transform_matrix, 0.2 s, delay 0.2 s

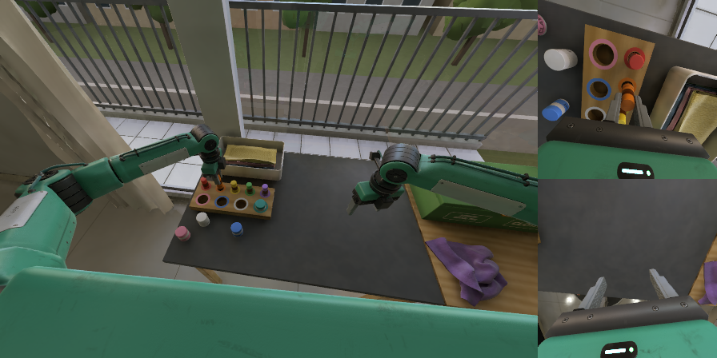R 456 -261 180, 0 0 -100, 23 -97 0, 80. L 596 252 95, -1 0 -100, 100 1 -1, 22. Base. Head 5 52. Camera 130 6 721, 61 5 -79, 9 -100 0
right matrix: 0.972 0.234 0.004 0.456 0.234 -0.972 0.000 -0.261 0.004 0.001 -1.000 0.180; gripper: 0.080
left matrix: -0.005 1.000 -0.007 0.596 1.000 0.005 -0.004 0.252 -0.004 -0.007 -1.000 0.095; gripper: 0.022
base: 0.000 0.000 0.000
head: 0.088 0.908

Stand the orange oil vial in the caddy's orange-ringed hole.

left matrix: -0.005 1.000 -0.008 0.594 1.000 0.005 -0.007 0.252 -0.007 -0.008 -1.000 0.094; gripper: 0.013
